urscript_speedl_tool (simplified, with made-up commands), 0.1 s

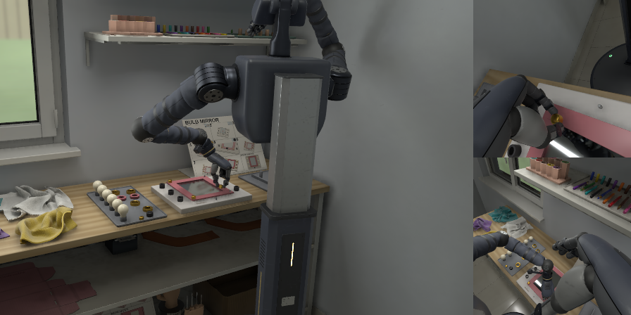R 102 44 1818, -26 87 -42, -85 0 52, 96, tips 15 -12 123, 21 106 124, 4 106 125, -13 107 122, -28 104 102. L -34 673 1866, 0 100 0, -99 0 14, 5, tips 15 -33 124, 16 -60 125, 6 -45 63, -10 -43 56, -22 -42 51. Base. Camera 1503, 1 28 96, 100 -5 0

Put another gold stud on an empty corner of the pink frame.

right: speedl(in_tool([0.000, 0.000, 0.000, 0.00, 0.00, 0.00]), a=5)
right: rq_move(0)
right: set_thumb([0.000, 0.000, 0.000])
right: set_index([0.000, 0.000, 0.000])
right: set_middle([0.000, 0.000, 0.000])
right: set_ring([0.000, 0.000, 0.000])
right: set_little([0.000, 0.000, 0.000])
left: speedl(in_tool([-0.037, -0.105, -0.002, 0.01, -0.04, -0.27]), a=5)
left: rq_move(255)
left: set_thumb([0.000, 0.000, 0.000])
left: set_index([0.000, 0.000, 0.000])
left: set_middle([0.000, 0.000, 0.000])
left: set_ring([0.000, 0.000, 0.000])
left: set_little([0.000, 0.000, 0.000])
set_base([0.000, 0.000, 0.00])
